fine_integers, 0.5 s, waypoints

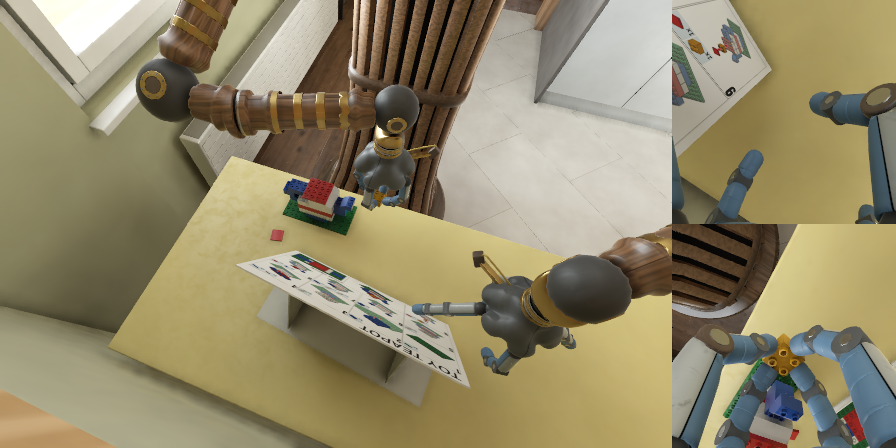R 340 41 799, 1 1 -100, 97 -24 1, 25, tips 0 -22 177, 22 0 177, 0 22 178, -23 0 177. L 579 340 827, 0 0 -100, -99 -13 0, 76, tips 0 48 179, 145 0 159, 0 -48 178, -146 0 158. Base. Camera 785 94 1493, -43 -16 -89, -35 94 0
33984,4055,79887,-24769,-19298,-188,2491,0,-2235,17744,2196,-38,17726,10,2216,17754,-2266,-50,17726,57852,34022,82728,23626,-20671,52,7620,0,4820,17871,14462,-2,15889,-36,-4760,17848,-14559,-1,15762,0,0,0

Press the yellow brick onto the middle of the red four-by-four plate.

36314,-4045,86592,-23093,-21313,43,991,0,465,16045,-1604,-38,15026,10,-1684,14954,1434,-50,15126,57853,34007,82732,23632,-20675,40,7581,0,4773,17785,14626,-3,15732,-42,-4770,17842,-14546,-1,15778,-12,-5,1
